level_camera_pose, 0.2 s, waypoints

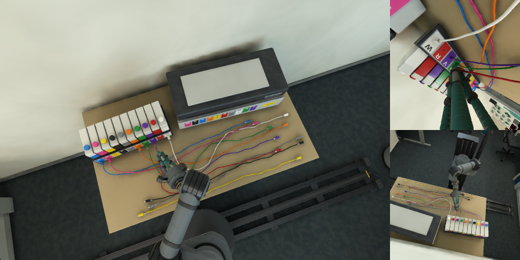R -187 1204 204, -55 43 71, 26 90 -34, 15. Base. Camera 1303, -1 96 27, 100 1 0
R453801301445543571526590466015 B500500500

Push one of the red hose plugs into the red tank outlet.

R457804306455543578522590463000
